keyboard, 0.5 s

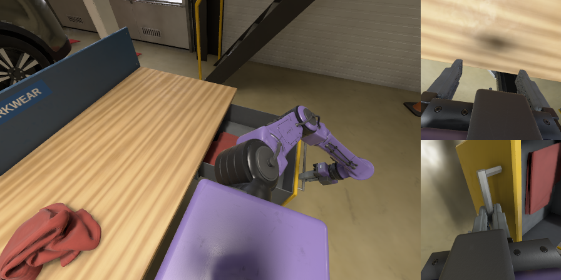R 434 725 349, -54 82 20, -76 -57 30, 12. L -382 491 -207, 0 100 0, 36 0 93, 94. Base. Head -69 52. Camera 1474, 0 78 62, 100 0 0

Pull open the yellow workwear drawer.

R> a4 f1 w1 j1 x12 B 0 0 -0.1
